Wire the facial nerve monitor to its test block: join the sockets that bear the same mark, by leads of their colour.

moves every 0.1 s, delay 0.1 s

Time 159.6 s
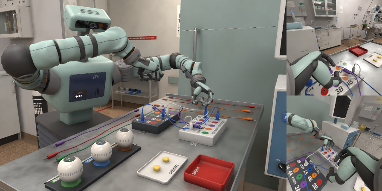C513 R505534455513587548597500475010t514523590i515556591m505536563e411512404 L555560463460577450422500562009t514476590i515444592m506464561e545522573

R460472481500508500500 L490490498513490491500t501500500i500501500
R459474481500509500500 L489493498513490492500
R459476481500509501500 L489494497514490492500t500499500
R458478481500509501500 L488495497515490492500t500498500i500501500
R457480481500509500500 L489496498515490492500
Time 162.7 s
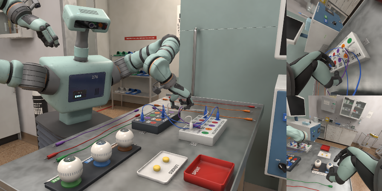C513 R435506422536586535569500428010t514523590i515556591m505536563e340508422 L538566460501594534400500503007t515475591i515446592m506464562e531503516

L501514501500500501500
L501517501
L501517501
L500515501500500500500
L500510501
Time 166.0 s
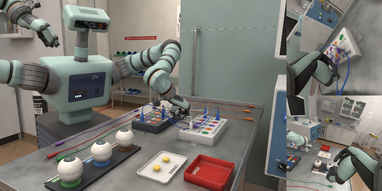C513 R436506422536586535569500428010t514523590i515556591m505536563e340508422 L536573460501594535400500503000t514466590i516459590m506463553e532506514

L493473503
L495471502
L497473502
L498478502e497492503
L498483502
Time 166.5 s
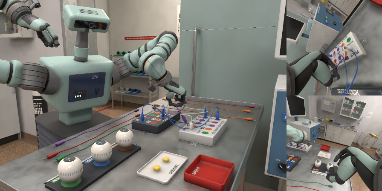C513 R435506422536586535569500428010t514523590i515556591m505536563e340508422 L534560461502594535400501503000t514466590i516459591m506462553e528497517

L499489502i503513490
L499494502
hold
L500498501
hold
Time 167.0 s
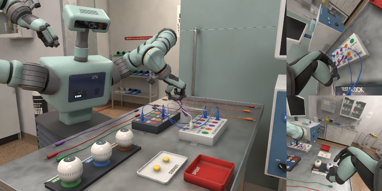C513 R436506422536586535569500428010t514523590i515556591m505536563e340508422 L533557461501594535400500503000t514466590i516459591m506462553e528496517

hold
hold
L497494504
L494490505
L492485507
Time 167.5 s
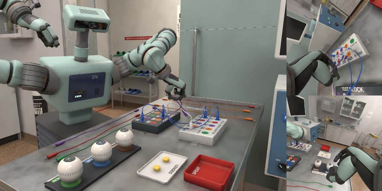C513 R436506422536586535569500428010t514523590i515556591m505536563e340508422 L532555461501594535400500503000t514466590i516459591m506462553e527494518

L490481508
L488479509
L488478510e488481507
L490480509e489483506
L491484507e492488504
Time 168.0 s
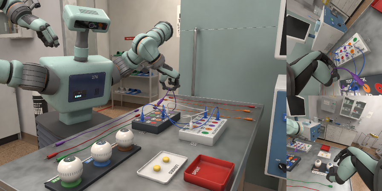C513 R435506422536586535569500428010t514523590i515556591m505536563e340508422 L526545465502594534400501503000t514466590i516459591m506462553e522485522

L494488505
L496492504
L498495503
hold
hold
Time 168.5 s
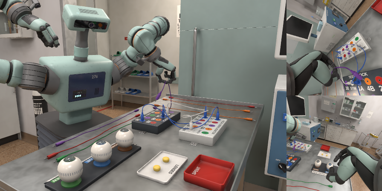C513 R436506422536586535569500428010t514523590i515556591m505536563e340508422 L524541467502594535400500503000t514466590i516459591m506462553e520482523

hold
hold
hold
hold
hold
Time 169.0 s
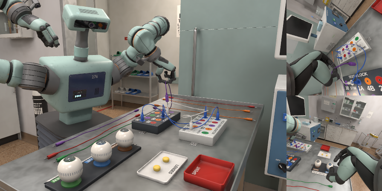C513 R435506422536586535569500428010t514523590i515556591m505536563e340508422 L524541467501594535400500503000t514466590i516459591m506462553e520482523

hold
hold
hold
hold
hold
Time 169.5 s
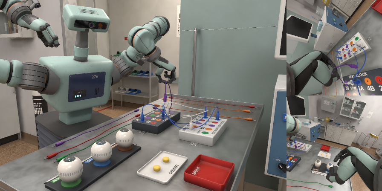C513 R436506422536586535569500428010t514523590i515556591m505536563e340508422 L524541467501594535400500503000t514466590i516459591m506462553e520482523

L506497504
L513497508
L519497512
L524497514
L528497515
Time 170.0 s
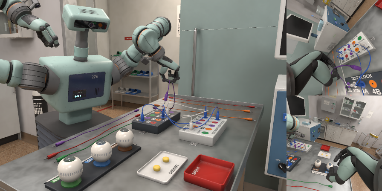C513 R436506422536586535569500428010t514523590i515556591m505536563e340508422 L532540471501594535400500503000t514466590i516459591m506462553e524483529

L530497516e517512518
L530497517
L530497517
L530498517
L530499517
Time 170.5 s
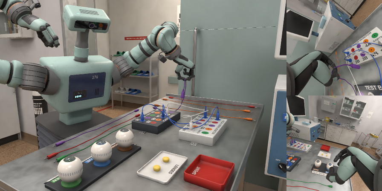C513 R436506422536586535569500428010t514523590i515556591m505536563e340508422 L547540478501594535400500503000t514466590i516459591m506462553e532488540

L530499517
L530500516
L530501516
L530502516
L529504516e511518513
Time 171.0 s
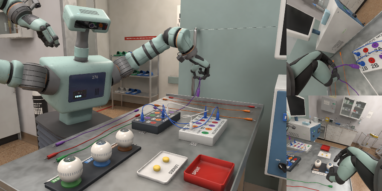C513 R436506422536586535569500428010t514523590i515556591m505536563e340508422 L564540487501594535400500503000t514466590i516459591m506462553e538495549

L529506516
L528509516
L527513515
L525517513
L523520513
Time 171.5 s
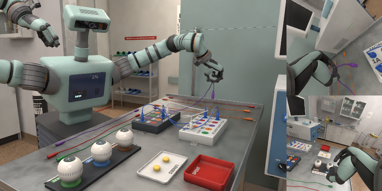C513 R436506422536587535569500428010t514523590i515556591m505536563e340508422 L580546495501594535400500503000t514466590i516459591m506462553e542504555

L520522511
L517524510
L513523508
L510520506
L507516505
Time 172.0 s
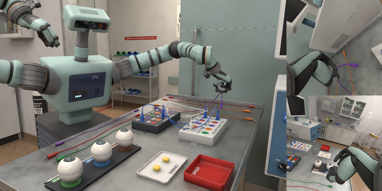C513 R436506422536587535569500428010t514523590i515556591m505536563e340508422 L591559500501594535400500503000t514466590i516459591m506462553e545511557

L504512504
L500509503
L497507503
L495508504
L494510505
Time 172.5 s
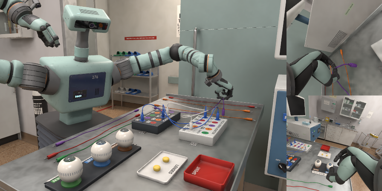C513 R436506422536587535569500428010t514523590i515556591m505536563e340508422 L592566501501594535400500503000t514466590i516459591m506462553e546513558

L492511506
L490511506
L488510506
L487509506
L487509507
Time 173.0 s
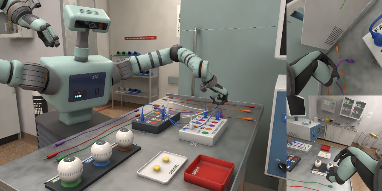C513 R436506422536587535569500428010t514523590i515556591m505536563e340508422 L587573504502594535400501503000t514466590i516459591m506462553e546514562

L488510507
L488511507
L488511506
L489510506
L489510506
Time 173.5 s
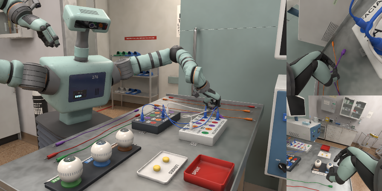C513 R436506422536587535569500428010t514523590i515556591m505536563e340508422 L580580507502594535400501503000t514466590i516459591m506462553e546516565

L490509505
L492508505
L495505504
L496503502
hold
